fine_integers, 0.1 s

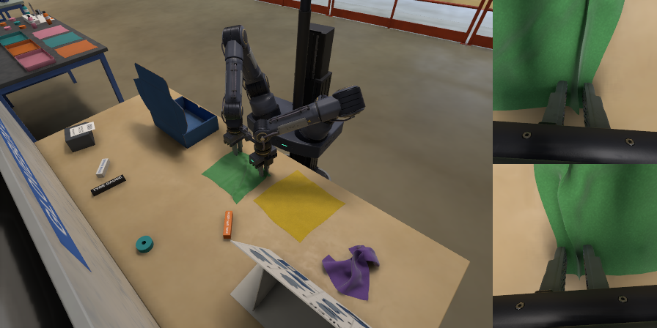R 416 -40 813, 0 0 -100, 100 -8 0, 19. L 452 138 813, -1 0 -100, -97 22 1, 18. Base. Camera 1095 649 1675, -52 -49 -70, -64 77 -6
41615,-4017,81317,-23068,-21273,29,1884,45173,13837,81326,19529,-24531,-108,1791,0,0,0

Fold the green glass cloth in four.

41823,-4038,81060,-23075,-21276,54,1486,45380,13813,80958,19532,-24543,-110,1499,2,9,0
